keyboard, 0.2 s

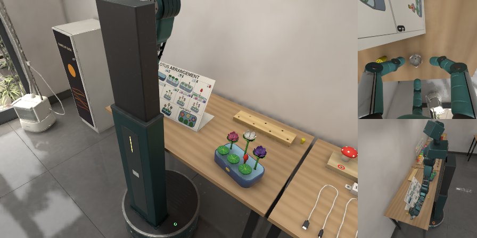R -257 779 1314, 0 100 0, -97 0 -24, 63, tips 0 -40 153, 34 20 153, -35 20 152. Base. Camera 845, 1 61 80, 100 -1 0

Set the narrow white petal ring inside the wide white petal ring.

> d1 f9 w1 e1 x1
